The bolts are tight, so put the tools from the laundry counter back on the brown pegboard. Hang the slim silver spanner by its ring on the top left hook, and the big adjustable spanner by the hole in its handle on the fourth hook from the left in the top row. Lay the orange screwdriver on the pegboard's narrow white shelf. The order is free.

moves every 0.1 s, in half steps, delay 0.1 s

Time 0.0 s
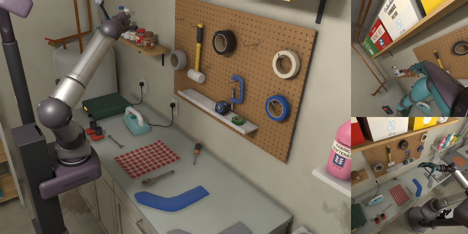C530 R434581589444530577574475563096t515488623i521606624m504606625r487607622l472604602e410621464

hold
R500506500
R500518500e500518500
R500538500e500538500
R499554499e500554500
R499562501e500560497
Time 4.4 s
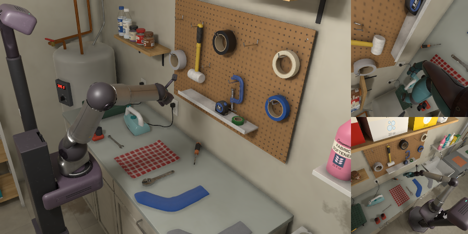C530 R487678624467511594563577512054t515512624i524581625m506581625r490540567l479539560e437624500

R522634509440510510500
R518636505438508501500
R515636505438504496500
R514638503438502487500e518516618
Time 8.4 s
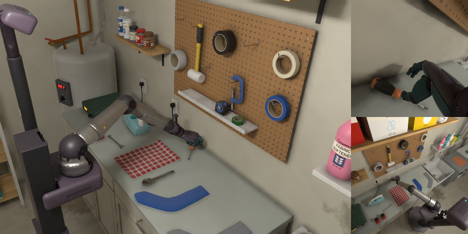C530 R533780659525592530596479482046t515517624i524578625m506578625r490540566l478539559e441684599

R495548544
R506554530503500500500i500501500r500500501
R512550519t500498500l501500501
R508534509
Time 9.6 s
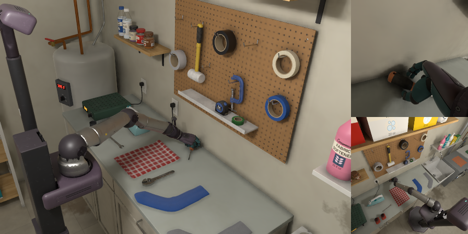C530 R532791669526591533596480481043t515518624i524575625m506575625r490540566l479539560e443703598

Rt500504500i500495500m500495500
Ri500495500m500495500
Ri500495500m500495500
Rt499503501i500495500m500495500
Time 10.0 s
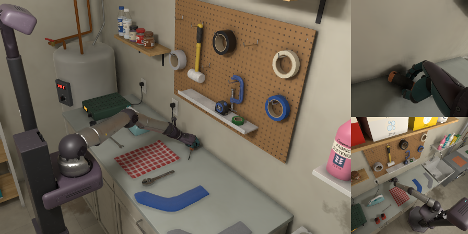C530 R532791670526591533596480481033t516521624i524569625m506569625r490540566l479539560e443703598

Ri500494500m500495500
Rt499504500i500499500m500495500
Rt499500500m500494500
Rt499508499i499495499m500497499r500500499l500500499
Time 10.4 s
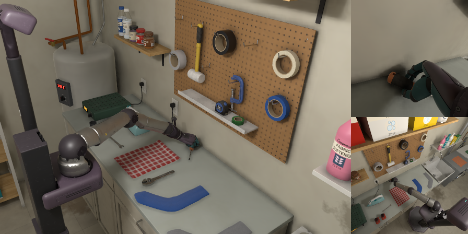C530 R532791670526591533596480481029t516522625i524567626m506564626r490540566l479539560e443703598

Rt500519495i499489497m500493496r500500497l500500498
Rt501530491i498485496m499489494l500500497
R499504496t502531490i498485495m499488494r500500497
Ri497484495m499487494r500500497l501500497
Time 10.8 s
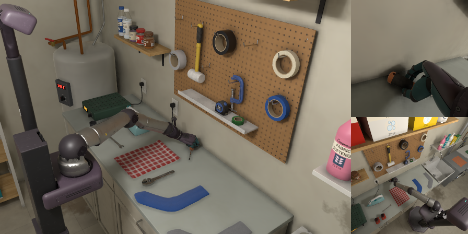C530 R532791670526591533596480481026t516524624i524566626m506563625r490540564l479539558e443703598

Rr500500497
Rr500500497l501501498
Rr500500497l500500498
hold
Rr500501497l500500498
R499500496
R499482496
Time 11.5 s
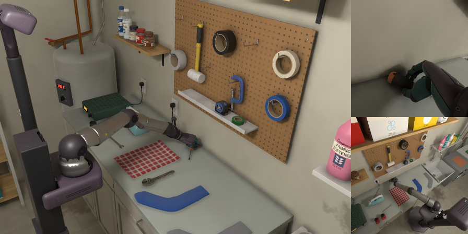C530 R532791670526591533596479481025t516524624i523566626m506563625r491541558l479539553e443703598

R496456493t501529490r499501498l500501499
R486424486499500501500t501526492i499485495m500489495
R469400477t501522493i499487496m500490496l500501499
R443400458496498507500r500502499l500501499e462352503
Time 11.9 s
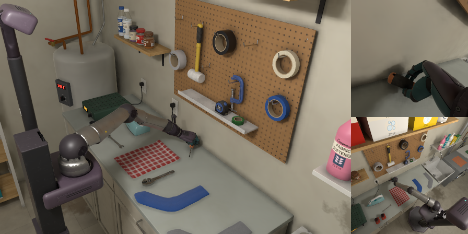C530 R531784669526591533596480481025t515524624i524565626m506563625r490542556l479540552e442697599

R421410440493496510500t502526492i498486496m500489495e453346495
R403426427490494515500t503529491i498485496m500488495e447350485
R393434420491492517500t503530490i498485495m500487494e444358476
R392436418491488520500t504530490
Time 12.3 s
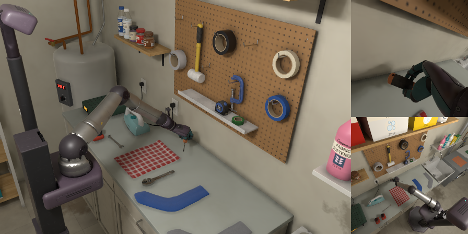C530 R518770660520593530597484484025t515524624i524565626m506563625r490543556l478541551e434672600

R394432418494484520500
R401422420494480520500
R410410423495478518500
R427394429498474516500
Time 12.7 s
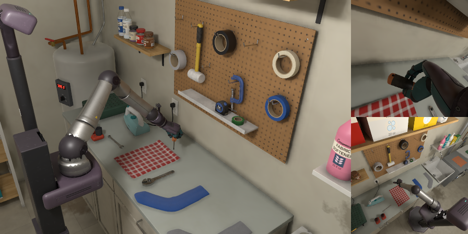C530 R501759647508596528600494493025t514524624i524564625m507563625r490543556l478541551e425650593

R442382436502470514500
R463370444504468510500
R477362453507464507500t505530490
R492354460508462503500
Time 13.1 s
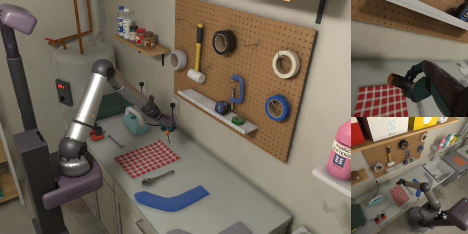C530 R492740637497595530600501509025t514524624i524564625m507563625r490543556l478541551e424630574

R505350468510462499500
R516348474511462495500
R525350479513462490500
R537354487513462488500e538494369
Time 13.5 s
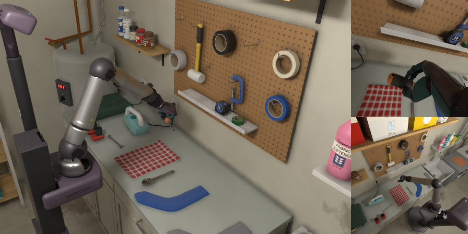C530 R492717632491594533596499529025t515524624i525565625m507563625r490543556l478541551e429619548

R552360497515464483500t506530490i497485495e551510388
R576382516515466483500
R595408533515470481500
R611442549513474482500
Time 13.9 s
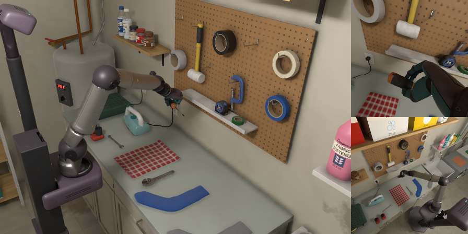C530 R501696633492592538587489547025t517523625i524565625m507562625r490543556l478541551e436619530

R613466558512478483500
R610486563507486487500
R603498565t502531489m499489495
R598508565
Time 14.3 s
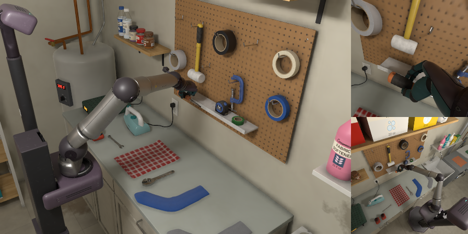C530 R520690643495591542580479556025t518523625i524565625m507562625r490543556l478541551e454631529

R588518560
R571528551
R553536538
R531528523
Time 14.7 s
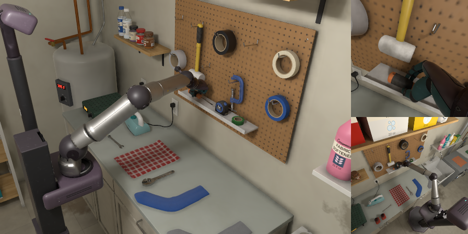C530 R534693653495591542579478557025t518524624i524565626m507562625r490543556l478541551e464645540

R515516510
hold
hold
R497498497501500499500
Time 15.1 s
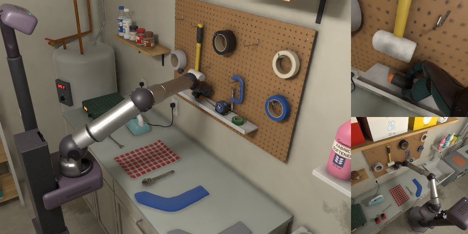C530 R537697655495591542580478556025t518524624i524565626m507562625r490543556l478541551e467650544

hold
Rt501530490
hold
R499500499
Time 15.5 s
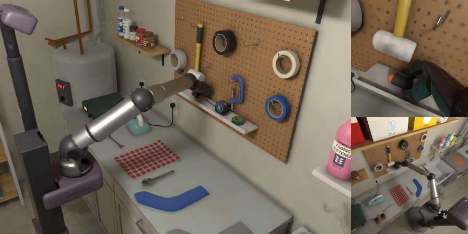C530 R537697655496590543579477556025t517524624i524565625m507562625r490543556l478541551e467650544

R499506499
R499514499
R497518497e510514499
R497516497e509514497
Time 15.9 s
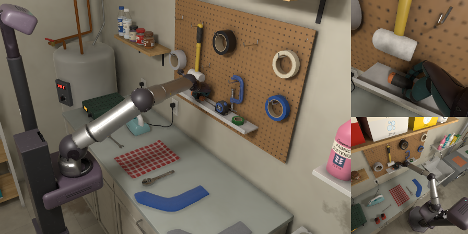C530 R537698655496590543579477556025t516524624i524565625m507562625r490543556l478541551e467650544

Re507510499
hold
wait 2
Rt501523494i499488497m499491497
Rt500508498i500496499m500497499
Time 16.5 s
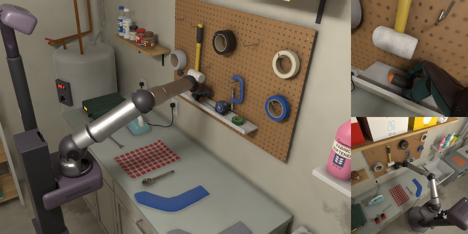C530 R537699655496590543580477556025t517524624i524565625m507563625r490543556l478541551e468651543

Rt500499500i500501500m500501500
Rt500497500i499503500m500503500
Rt500495500i499504500m500504499
Rt499490500i499510499m500512499r500498504l500500503
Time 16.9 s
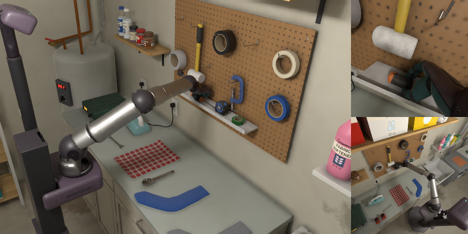C530 R537699655496590543580477556029t517523624i524568626m507565626r490543556l478541551e468651543

Rt498489500i500510499m500513499l500499503
Rt497489500i500506499m500508500r500498507l501498506
R497504497i500501500r500500504l500499504
Rt496491500m500499500r500500504l500500503
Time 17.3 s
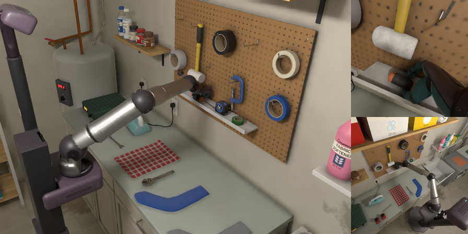C530 R537699655496590543580477556044t517519624i524578625m506578625r490541560l478540554e468651543

Rt496492501r500500502l500500502
Ri500499500m500499500r500500502
R496502496t495492501r500500502
R494488494l501500501
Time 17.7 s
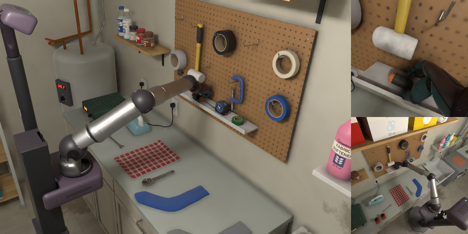C530 R537699656496590543580477556044t516518624i523576625m506577625r490541564l478540558e468651543

R488470490r500499501
R471450475t496492500r500499501
R449438461t498494500
R424446443t500495500l500499501
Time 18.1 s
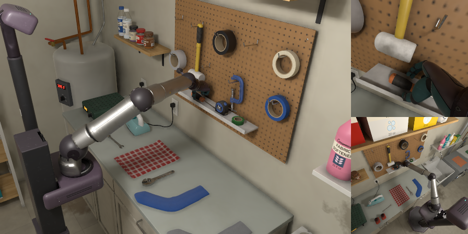C530 R535694654496590543580477556048t512513625i523576625m506576625r490540566l479540559e466648542

R405464433t502504500
R396478425t503507500
R390486422
R391488424
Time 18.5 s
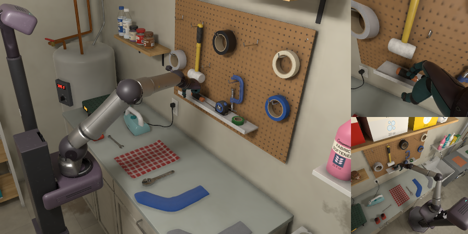C530 R520688643496590543579477556047t514515625i523576625m506576625r490540566l479539560e457634531

R397488427
R414490439e432456446
R433492453
R458496471
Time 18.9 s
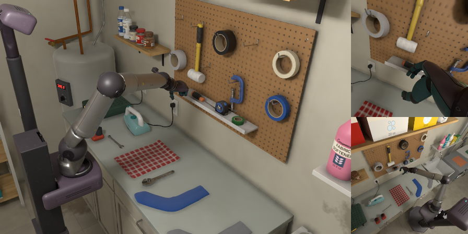C530 R504686632496590543580477556045t514517625i523576625m506576625r490540566l479539560e442623521

hold
hold
hold
hold
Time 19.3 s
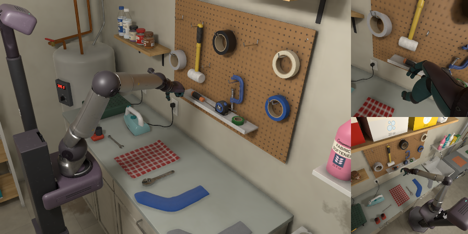C530 R501686630496590543579477556045t514517625i523576625m506576625r490540566l479539560e438621518

hold
hold
R497496497
hold
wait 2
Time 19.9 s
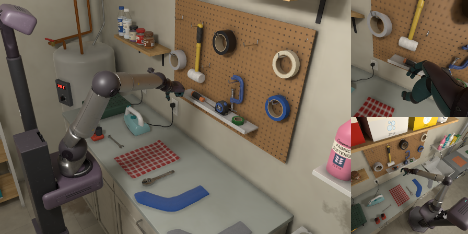C530 R500686629496590543579477556045t514517625i523576625m506576625r490540566l479539560e438621518

R499498499
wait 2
Ri500502501m500499500
Rt501494501i499509502m499491497
Rt501483501i496519501m499475480
Rt500475499i493524498m499469460
Rt500477498m500479460
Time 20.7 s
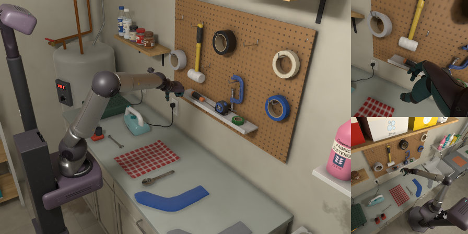C530 R501686630496590543579477556053t515507626i521590627m506558614r490540566l479539560e438621518

Ri496512497m501492470
Ri497505498
hold
Ri499500500m500500498
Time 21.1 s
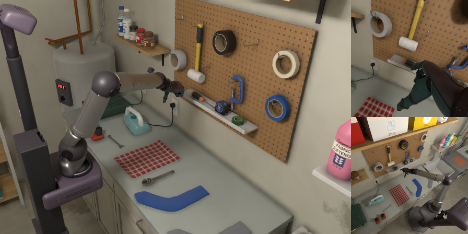C530 R501686630496590543579477556071t515488623i515605624m506544576r490540566l479539560e438621518

Rm500500499
hold
hold
R495510489501504510500t500515501i500484500
R491524479501508521500t500517499i500483498
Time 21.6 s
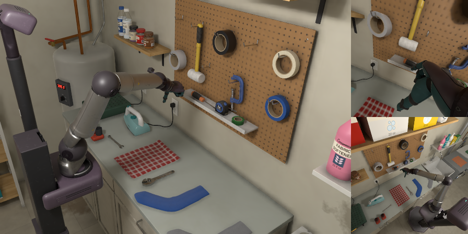C530 R501686630496590543580477556071t515488623i515605624m506544575r490540566l479539560e438621518

R485542464499514537500t500515497i500485495
R481556457499520548500t500510491i501486483
R479564451494526558500t501511484i501488485
R477566450490532562500t501511486i502490489
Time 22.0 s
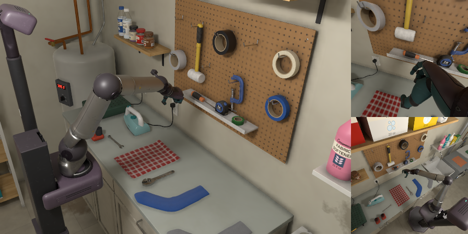C530 R498693624481588543587495549039t515508618i515580614m506544575r490540566l479539560e440622515

R477566450484536562500t501511490i501497497
R476566451479540562500t500504497i501497500
R474564453473544556500t500503499i499500500e506500527
R474562453469546552500t500502500i500497500m500500499r500500499l500501499e503498535
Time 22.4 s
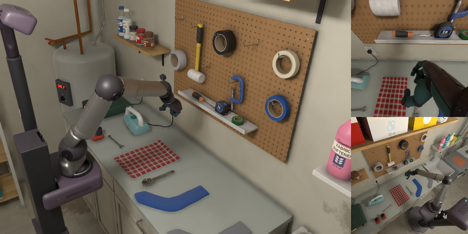C530 R493704617460581543591530529025t517519606i517574607m506544575r490540566l479539560e442623516

R474562453464548543500i500499500r499500500l500501500e496496545
R473562451458552534500i501496499r500500499l500500499e492494555
R471562453454554524500i500500501r500500501l501500500
R470564454452556516500t500501500i500497500r500500499
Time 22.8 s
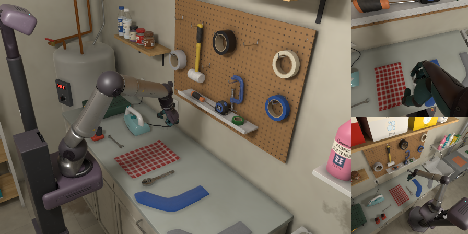C530 R489714609452578539584554495022t517521606i517572607m506544574r490540566l478539559e441622522

R471568455452558502500t500499500i500501500r500500501l500500501
R471570458452558490500t500499500i500501500
R470574460455556476500
R468578461460554467500
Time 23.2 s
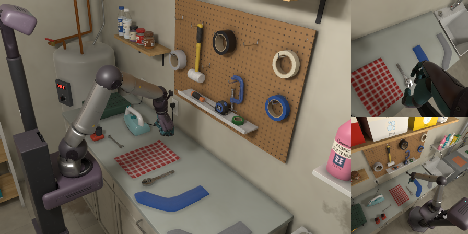C530 R485726602462587532575549455022t517521606i517572607m506544574r490540566l478539560e438621533

R468582464467550454500e477506583
R468588467476546446500e479514591
R470598468486542439500m500500501e483526604
R472606471493536438500e490540620
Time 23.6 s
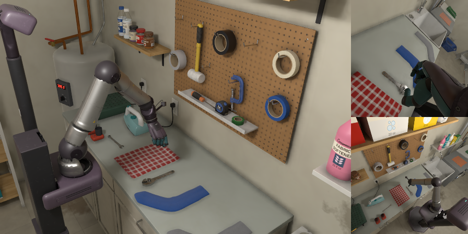C530 R481740596493597521566521428023t517521606i517573608m506544574r490540567l478539560e434621546

R478612477495524455500e509558616
R483616483491514479500e529572603
R492616488484506504500e552582580
R497616491480502519500e566590564
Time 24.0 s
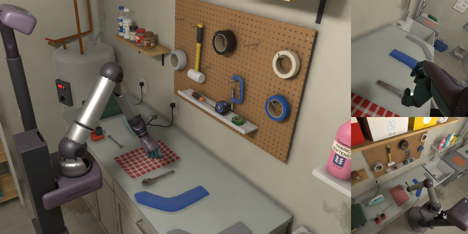C530 R479759592518597516559503419023t517521606i517573608m506544575r490540567l478539560e435629565

R500614494478500526500e571596551
R500612497478500526500e567600544
R501598499484500521500
R501580499488500514500
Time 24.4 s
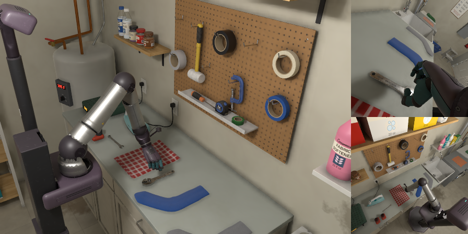C530 R479778591505600504558500419023t517521606i517573608m506544575r490540567l478539560e445644574

R500550497496500507500
hold
hold
hold
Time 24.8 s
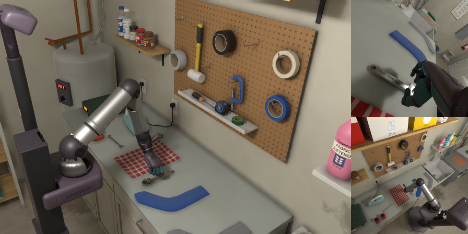C530 R479786591500600500558500419023t517521606i517573608m506544575r490540567l478539560e450654578

hold
hold
hold
R500500497
hold
R501500499
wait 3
R499518499
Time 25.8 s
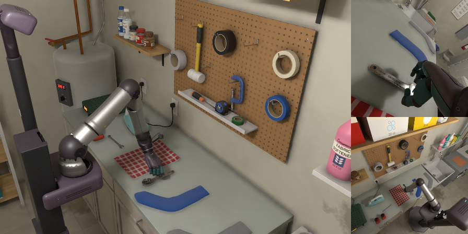C530 R479786591500600500558500419023t517521606i517573608m506544575r490540567l478539560e450654578

R499538499
R499554499
R500556500
R499546499500500500500e512542516
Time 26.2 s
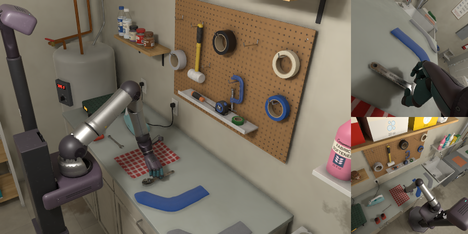C530 R479791592500600500558500418023t517521606i517573608m506544575r490540567l478539560e451658581

R499534499
hold
hold
R499506499t500501500
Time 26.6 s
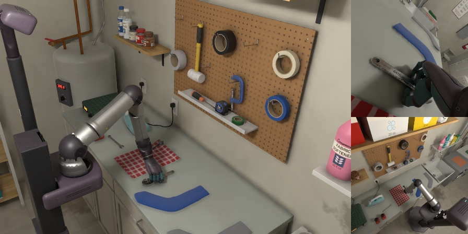C530 R479797592500600500558500418022t517521606i517572607m506544575r490540567l478539560e452663583

hold
hold
Rt500505500i500496501
hold
hold
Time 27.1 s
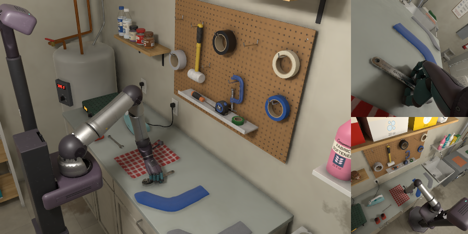C530 R479798592500600500558500418020t517523606i517571607m506544575r490540567l478539560e452664583

Ri501496501
Rt501502501i500496501
hold
Rt501503501i500496501
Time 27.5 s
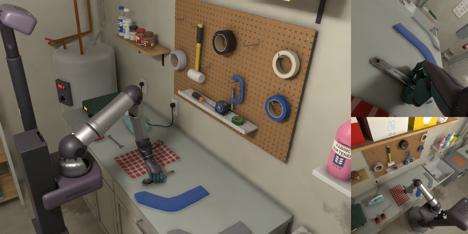C530 R479798592500600500558500418014t516526606i518566607m506544575r490540567l478539560e452664583

Ri500496501
Rt501503500
Rt501504500i501496501
Rt500499500i500496501
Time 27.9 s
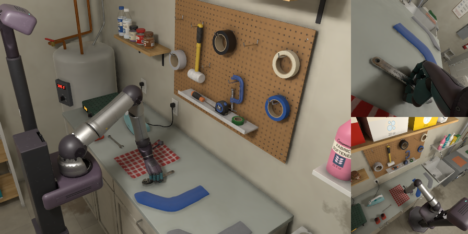C530 R479797592500600500558500418011t517528606i518563607m506544575r490540567l478539560e452664583

hold
Rt500502500i500499500m500500499r500500499l501500499
Rt501508498i501496498m500500497r500500497l501500497
Rt501512496i501492496
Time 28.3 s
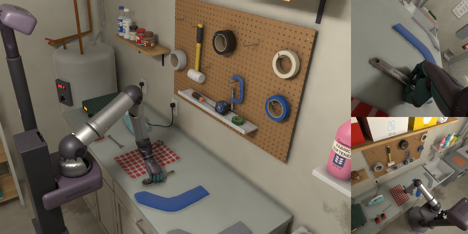C530 R479797592500600500558500418010t517528606i518562607m506544574r490540566l479539560e452664583

Rt501511496m500500497r500500497
Rt501511496i502490496m500500497r500500497l501500497
Rm500500497r500500497
Rm500500497r500500497
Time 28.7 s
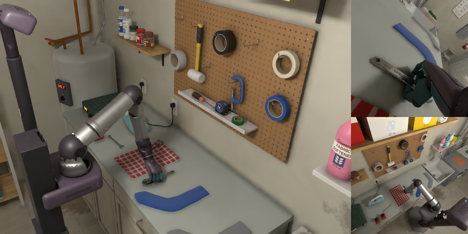C530 R479798592500600500558500418007t517531605i518562606m506544570r490540562l479539556e452664583

Rm500500497r500500497l500500498
hold
Rm500500497r500501497l500500498
hold
R500500497m500500497l500501498
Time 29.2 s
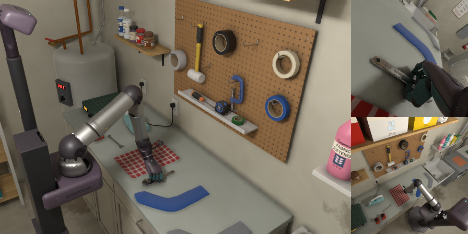C530 R479798592500600500558500418006t518532606i519562606m506544566r490540559l479539553e452664583

R500490497e503492500
R500476497m500501498r499501499e503476500
R500456497t501508496i501491496l500501499e500458500
R499436499t501509496i501489495r500501499e497440497
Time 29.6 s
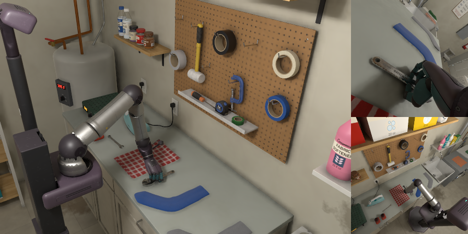C530 R479797592500600500558500418007t518531606i519562607m506544563r490541557l479540552e453663583

R497430497t501510495r500502499e497436497
R497434497l500501500e500438497
R499438496e501442499
R500442497e501444499
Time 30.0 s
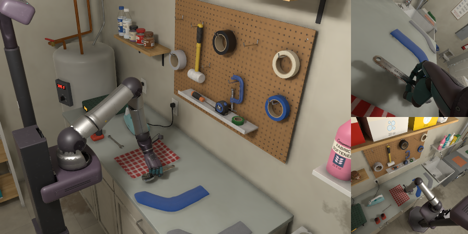C530 R479787592500600500558500418007t518531606i518562608m506545563r490543556l478541551e452653582

R500442497e500446500
R500446497e500448500
R500444497e500448500
R500446497e500450500
